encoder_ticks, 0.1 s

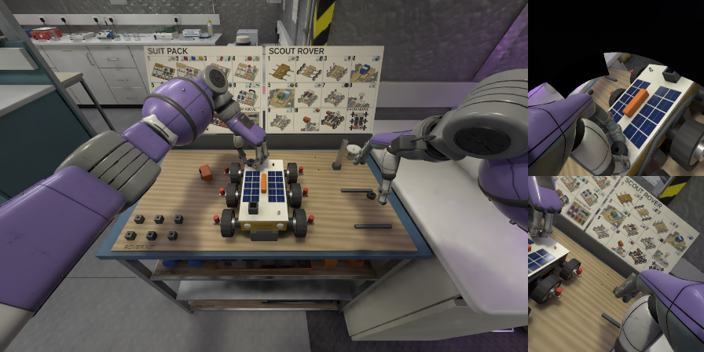R joints 67 58 -27 132 53 -97 48, 458 -230 1030, 0 0 -100, 100 2 0, 96, tips 15 -12 123, 24 104 125, 6 106 125, -10 40 66. L joints 99 9 -51 40 88 -95 -83, 594 38 959, 1 0 -100, 34 94 1, 17, tips 17 -29 125, 24 -61 125, 6 -62 125, -10 -43 56. Torso joints 437. Base. Head 0 45. Camera 166 0 1323, 71 0 -70, 0 -100 0
2814,2704,1738,3553,2652,943,2597,96,15,-12,123,24,104,125,6,106,125,-10,40,66,3173,2150,1466,2504,3052,965,1101,17,17,-29,125,24,-61,125,6,-62,125,-10,-43,56,437,0,0,2048,2049,2556

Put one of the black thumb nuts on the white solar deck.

2804,2713,1744,3547,2661,963,2576,85,15,0,124,24,96,126,6,97,125,-10,40,66,3173,2150,1466,2505,3053,964,1101,3,16,-33,124,24,-59,124,6,-60,124,-10,-44,56,437,0,0,2048,2049,2556
